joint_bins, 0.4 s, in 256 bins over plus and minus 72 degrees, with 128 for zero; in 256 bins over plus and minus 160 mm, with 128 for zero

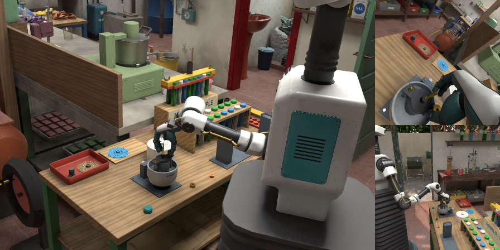R joints 1 32 109 15 -74 30, 447 -400 143, 0 0 -100, 94 -33 0, 36, tips 14 18 125, 24 69 125, 6 68 125, -10 41 60, -22 40 55. Torso joints 447. Base. Camera 47 845 881, 22 -87 -43, -96 -28 6

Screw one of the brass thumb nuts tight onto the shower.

128 135 123 135 133 129 74 128 130 128 128 128 128 128 128 128 128 128 129 127 129 128 128 128 128 128
